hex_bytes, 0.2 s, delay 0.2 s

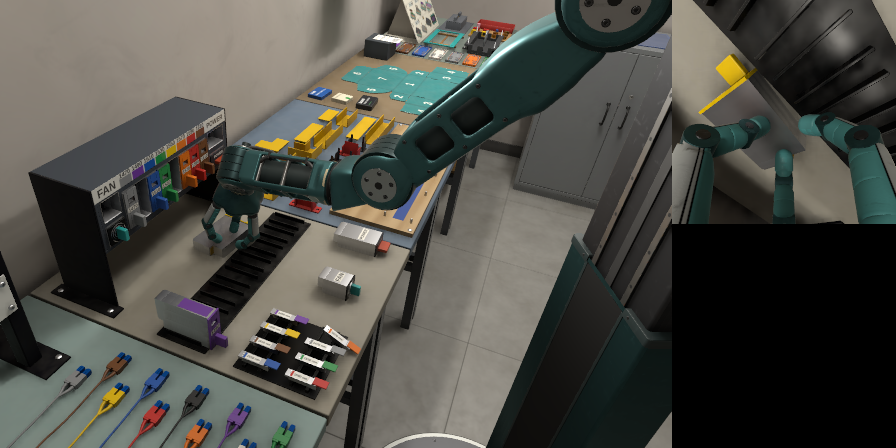R -174 645 849, -21 97 13, -9 11 -99, 33, tips 0 -24 152, 21 12 153, -22 13 153. Base. Camera 684, 4 58 82, 100 -7 0

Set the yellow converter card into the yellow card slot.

7E27EE7417F47CF845C87800800800800800800800800800800800800
